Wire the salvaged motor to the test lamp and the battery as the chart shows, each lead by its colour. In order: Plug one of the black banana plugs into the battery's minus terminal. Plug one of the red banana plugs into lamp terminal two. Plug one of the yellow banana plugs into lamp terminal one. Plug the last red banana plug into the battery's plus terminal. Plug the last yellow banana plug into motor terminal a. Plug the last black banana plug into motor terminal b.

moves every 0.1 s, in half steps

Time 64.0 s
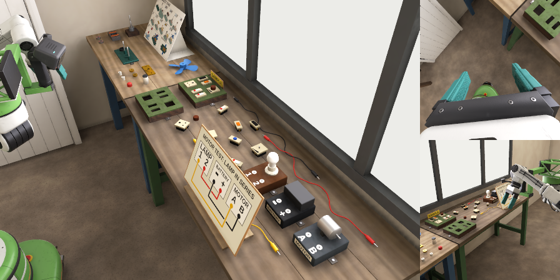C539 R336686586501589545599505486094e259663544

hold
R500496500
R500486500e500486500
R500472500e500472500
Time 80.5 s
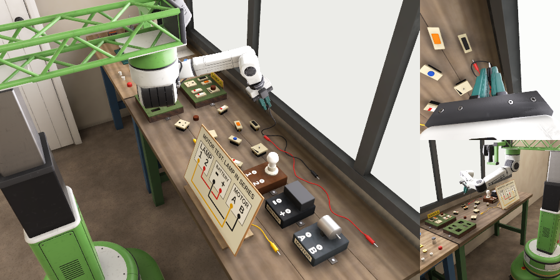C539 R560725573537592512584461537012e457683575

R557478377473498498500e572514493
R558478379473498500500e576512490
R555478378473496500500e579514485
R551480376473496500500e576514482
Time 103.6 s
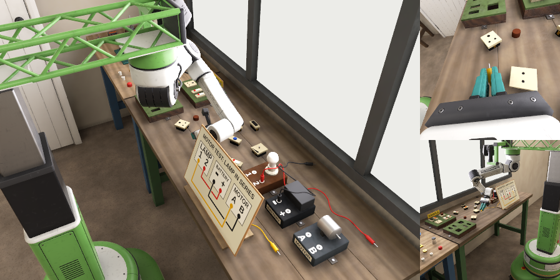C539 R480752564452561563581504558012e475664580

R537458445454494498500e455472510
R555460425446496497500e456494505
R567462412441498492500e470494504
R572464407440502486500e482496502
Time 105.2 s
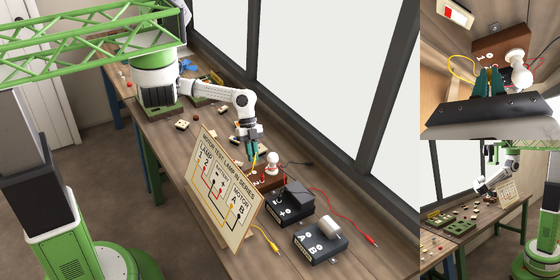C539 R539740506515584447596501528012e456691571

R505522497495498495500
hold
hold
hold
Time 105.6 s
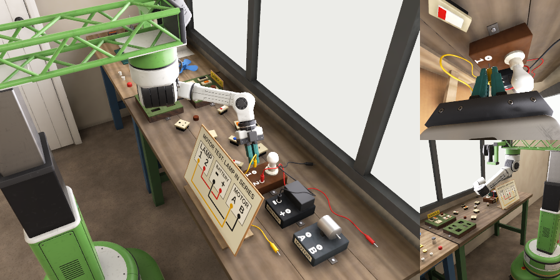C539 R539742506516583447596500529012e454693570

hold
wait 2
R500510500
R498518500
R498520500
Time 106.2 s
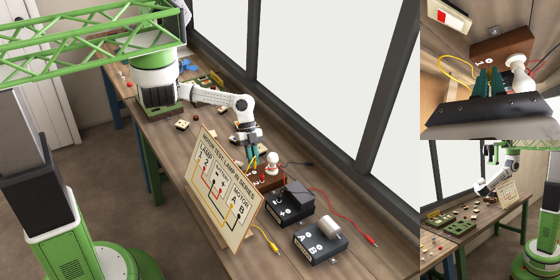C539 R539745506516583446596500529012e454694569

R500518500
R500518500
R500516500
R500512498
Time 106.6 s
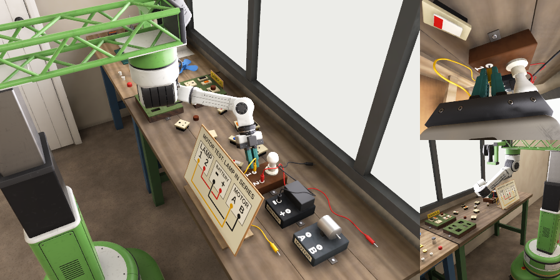C539 R539748506517583446596500529012e453696568

hold
hold
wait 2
R498510498
R498520498
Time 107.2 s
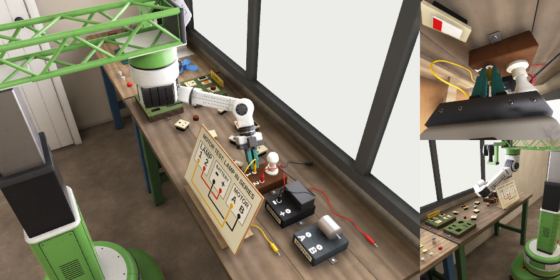C539 R539749506517583446596500529012e453696568

R498526498
R498528498
R498524498500502502500
hold
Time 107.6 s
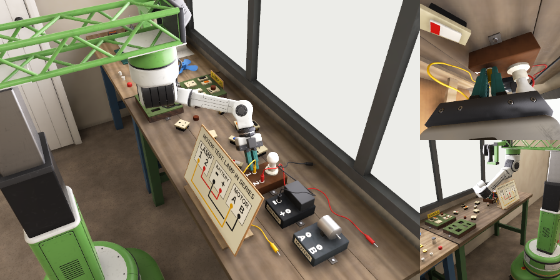C539 R539750506517581444596500529012e452698567

hold
R498514498
R498504498
hold
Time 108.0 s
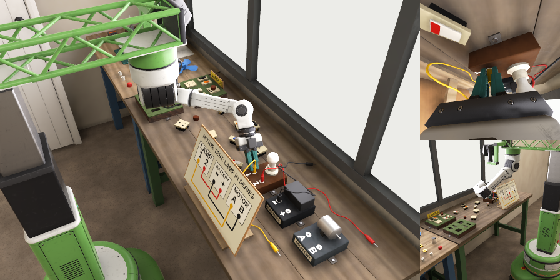C539 R539750506517582445596500529012e452698567

R498502498
R498502498502500502500
hold
R498502500502500502512
hold
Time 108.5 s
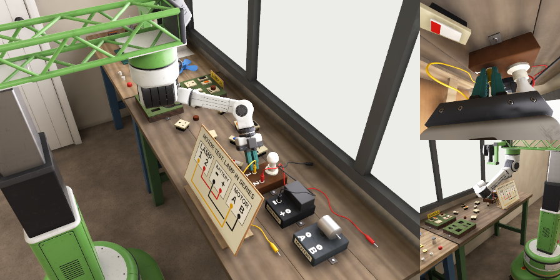C539 R539750506517582446596500529012e452698567

hold
hold
hold
R500500498
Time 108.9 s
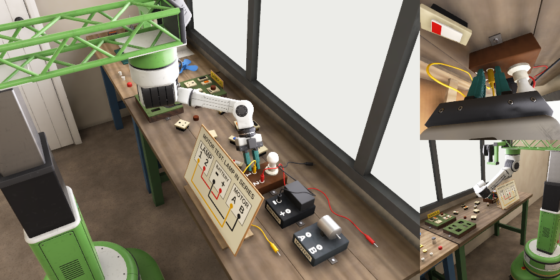C539 R539751506516583446596500529024e452697567

hold
R500500500
hold
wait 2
R496474511495496505500
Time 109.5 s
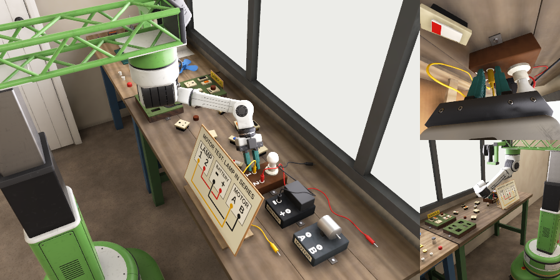C539 R539751506516583446596500529024e453697567

R493446522490490512500e496472519
R491416535486482521500e496456528
R492396537484474530500e500450529
R497384531481468537500e508446529
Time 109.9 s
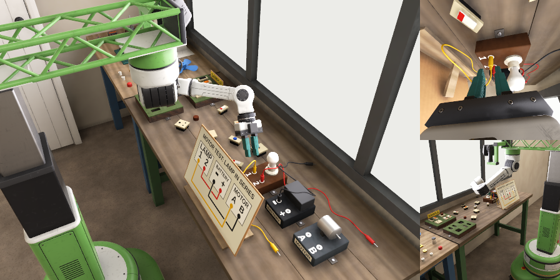C539 R537735512512580441590517540024e452689572

R502386520479464543516e520446528
R513402503480460547500e536448525
R523422485482460549500
R534442468486458550500
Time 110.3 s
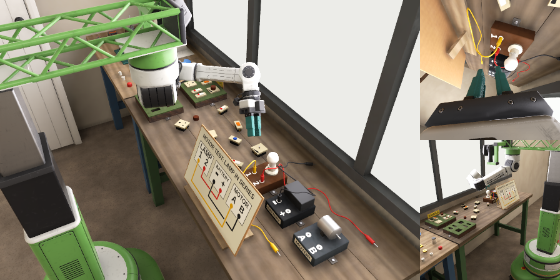C539 R540714514504574432565550558030e459679577

R540456457488458550500
R548466447488458550500e572474503
R554472439490458549500e578474500
R560480430492456547500e583472494
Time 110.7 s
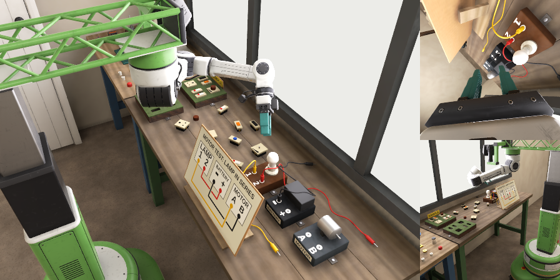C539 R550706503499569427523571567040e474672578

R567488422494454546500
R576498416495452544500
R583508410497450544500
R588522413497448542500e596488463
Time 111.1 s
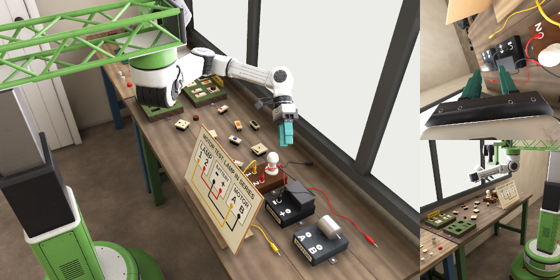C539 R565705485502566425475573564040e494669573

R590534417496448538500e588490461
R592542423495446536500e584498453
R590548425495444536500e581502448
R591554429493442534500e574506445
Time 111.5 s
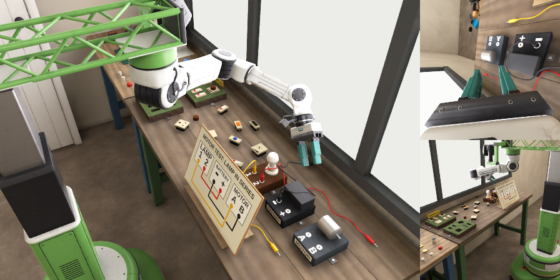C539 R584713468512566426435561544040e513667563

R591560431491442533500e569512440
R590562435488444531500e566516435
R590564435488444529500
R589566438486444530500
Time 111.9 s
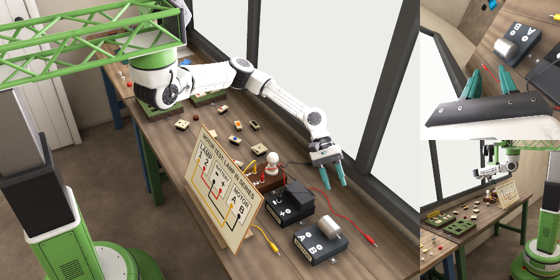C539 R603726454526565428411545508040e527670549

R585568439482444532500
R578568442481446533500
R570570446481450533500
R558564455484456530500
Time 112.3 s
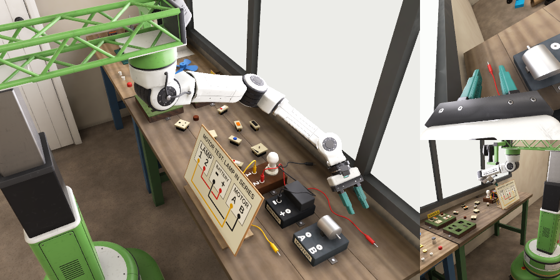C539 R620740441537563432407520468040e537679531

R542556466486464528500
R526544478491474523500
R514532487493484516500e509510465
R507516494498492509500e504502483
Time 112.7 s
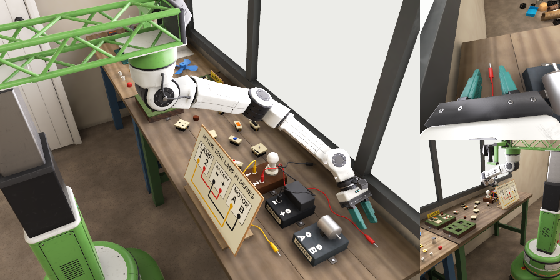C539 R626749435539564434413501450040e540684519

R502506502e501500496
Re500500502
hold
hold
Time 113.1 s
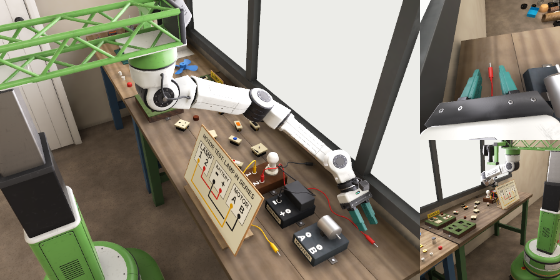C539 R627750435539565435414500449040e540684519

hold
R510518488500500498486
R518536478
R516544478
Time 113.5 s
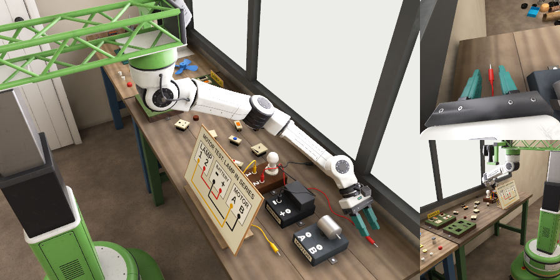C539 R629755432539565434414500449037e540688514

R512536487
R507530492
R503524495
R502516500
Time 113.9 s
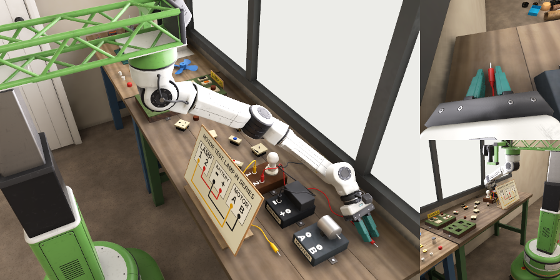C539 R630761431539564434414500449026e539693506

R498510500
R498504500
hold
R500504500500500500500
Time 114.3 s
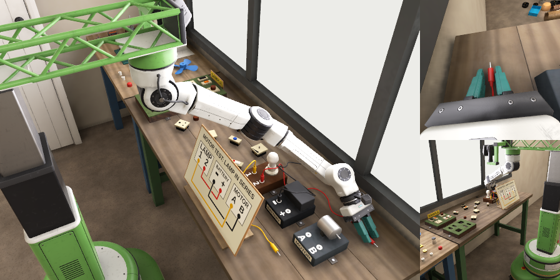C539 R630762431539564434414500449026e538694505

hold
hold
R500504500500500500474
hold
hold
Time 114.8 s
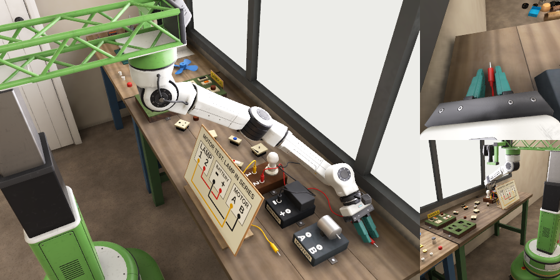C539 R630762431540564434414500449024e538694505

hold
R498504498
hold
R498500498
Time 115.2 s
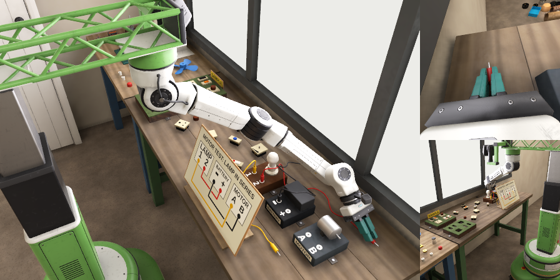C539 R631762431540564434414500449012e538694505

R498486498
R498470498
R500460502
R498466500
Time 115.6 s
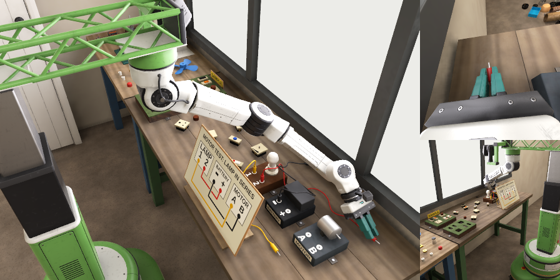C539 R630757431540564434414500449012e539691509

R500478500
hold
hold
R490474500512502499500e522444518
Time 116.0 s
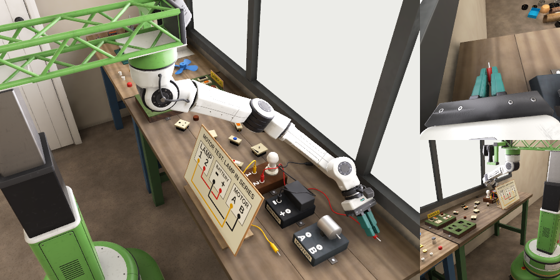C539 R630754431540564434414500449012e540689510

R475450499527506500500e541386528
R455432501542510503500e551344518
R434432500549514510500e545336492
R423426504554516513500e536328468
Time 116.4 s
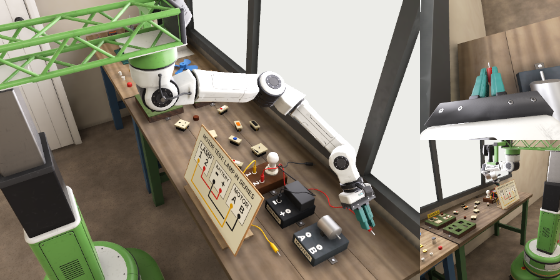C539 R622742431534580450411511456012e549661514

R415426506557518516500
R408430508557518518500
R400438511558516520500
R394456521556514523500e496424444
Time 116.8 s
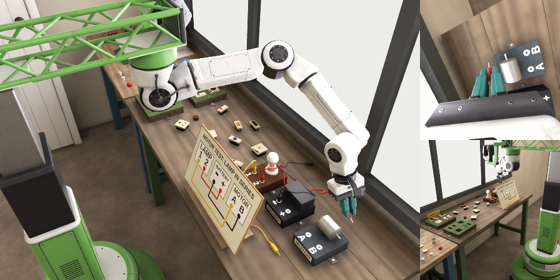C539 R603728433520596483405515472012e551630503

R392478530556512523500e499466455
R392504538556510521500e503498458
R395522543558506520500e507518449
R402538548558504520500
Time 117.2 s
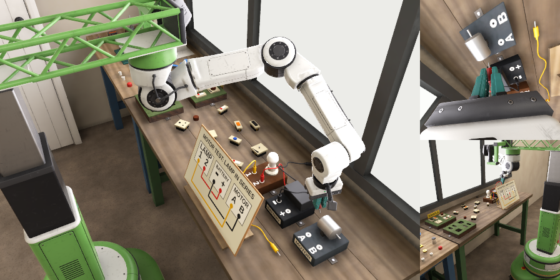C539 R581727441506597522402510484012e551627494

R411548550558504520500e509552439
R428550546551504518500e509572447
R449548540542502515500e506580464
R470540531531500512500e503566475
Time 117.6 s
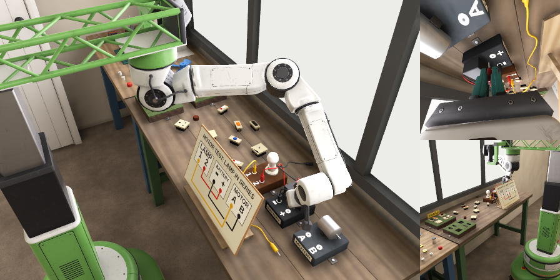C539 R566737451496583555401503488012e553639484

R485532524522500507500e502554481
R495518513513500503500
hold
hold
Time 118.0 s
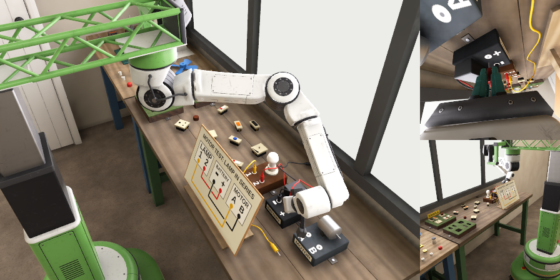C539 R565742455493577564401501488012e553646481

hold
hold
R500508500
R498518500
R498522500
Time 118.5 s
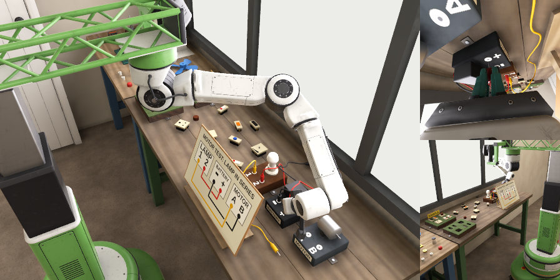C539 R564744455493577564401501488012e553648481

R500518500e499524506
R500518500e499528506
R500516500e499524504
R500510500e499512504
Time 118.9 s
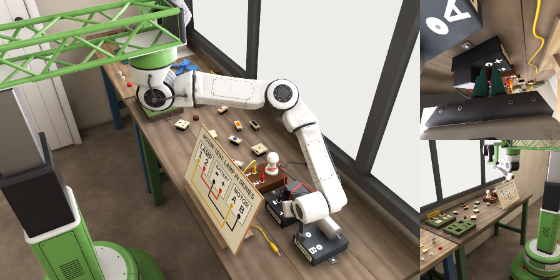C539 R564747455493576564401501488012e552653481

hold
hold
R500514500
R500524500
R500528498
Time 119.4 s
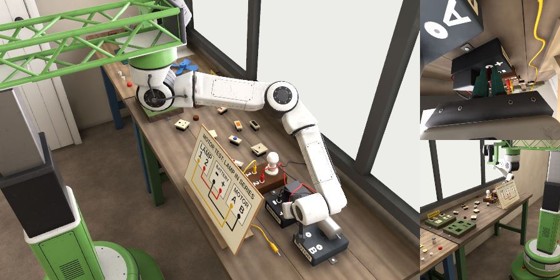C539 R565749455493576564401501488012e552655481

R498530500
R498528500
hold
hold
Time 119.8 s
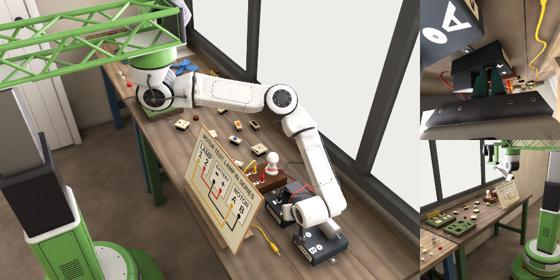C539 R565750455493575565401501488012e552656480

hold
hold
hold
R498512500
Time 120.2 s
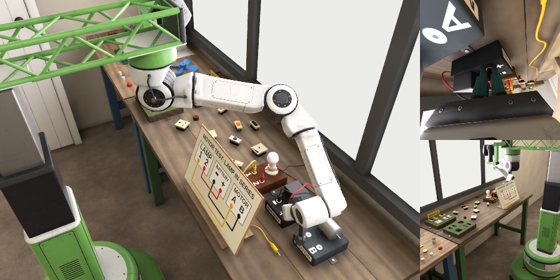C539 R565750455493575566401501488012e552656480

R498502500
R498500500
hold
hold
R500500498498500500512
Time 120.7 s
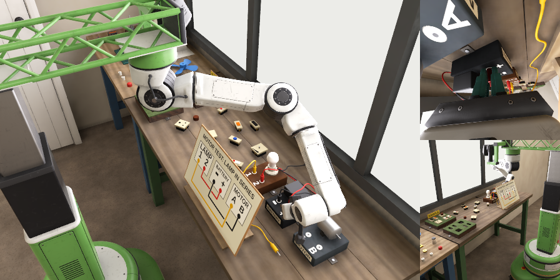C539 R564750455493577564401501488012e552656481

hold
hold
hold
hold
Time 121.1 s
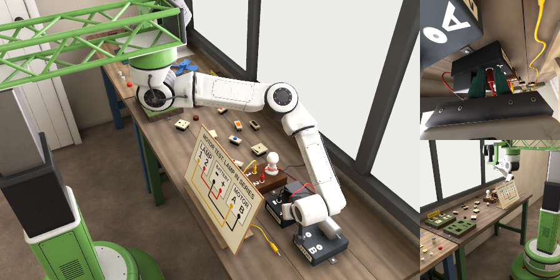C539 R564750455493577563401501488024e552656482

hold
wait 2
R501480484488502503500
R503460467472504504500
R504454460456504503500e506456564
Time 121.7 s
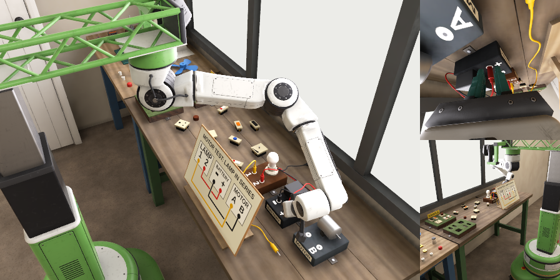C539 R565746451493583556401498490024e553652485

R502462461446502504500e501462588
R500472463439498503500e494480604
R499480467437496501516
R498488472436494499500
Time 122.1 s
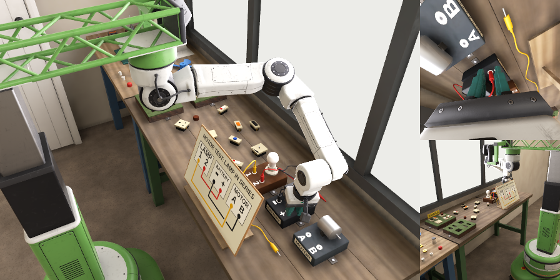C539 R565740444491598518401493492024e552647506

R496488472436492499500
R490488472436488499500
R482490473438484499500e448562609
R467496479438482499500e435574606
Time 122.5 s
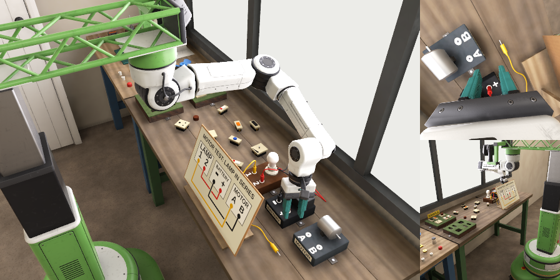C539 R563737438493596472401489488040e543657530

R451504482440480497500e420588603
R434518488443480494500e404602595
R428530489449482491500e394606578
R446540485460486484500e406596549
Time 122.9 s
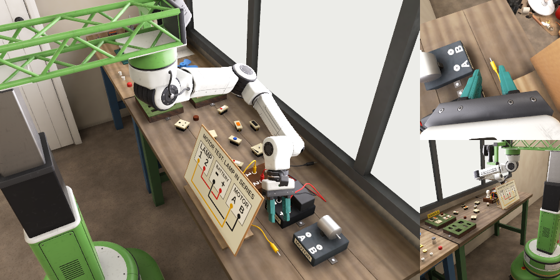C539 R551741435503577436403486479040e524677549

R469544480472490475500e417596522
R489540480482492475500e427592504
R499530486492494481500e440576495
R503516493498498490500e466542493
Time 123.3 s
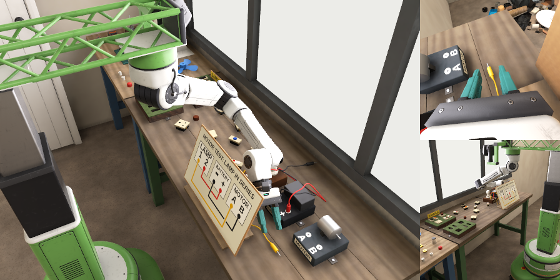C539 R547749431519564426403499474040e509696551

Re489514496
hold
hold
hold
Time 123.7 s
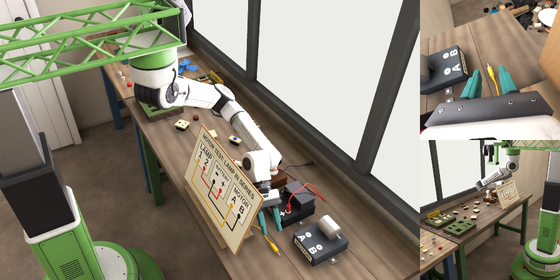C539 R547749431520564426403500474040e507698551

R505522487502498500489e486536481
R511540473e471566461
R510546469e468568456
R509540477e482544465
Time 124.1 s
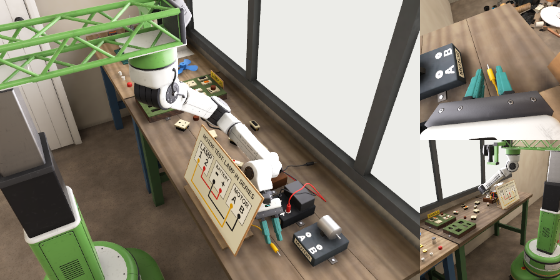C539 R549757426520565426404500474029e503708545

R505534487e493522479
R501526494e498510490
R500518498
R500512500
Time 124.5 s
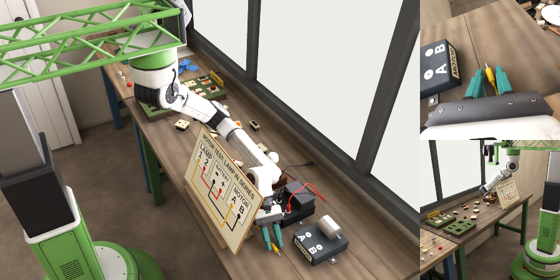C539 R549762425520564426404500474029e502711542

hold
hold
hold
hold
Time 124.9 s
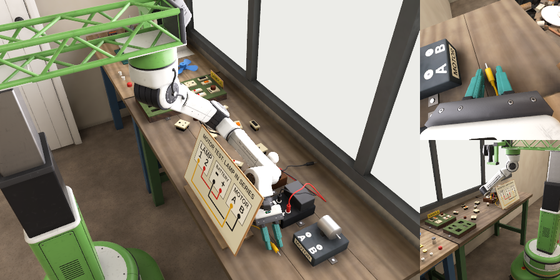C539 R549762425520564426404500474029e502711542

hold
R500506500502500500471
hold
hold
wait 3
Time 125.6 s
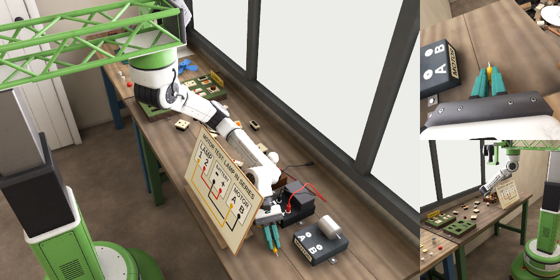C539 R549762425520564426403500474013e502711542

hold
hold
R502504502
R502490502
R502472502
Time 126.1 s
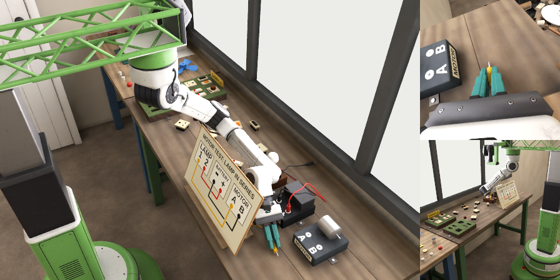C539 R549760425520565427404500474012e502711542

R502462500
R500464498
R500478500
R498490500
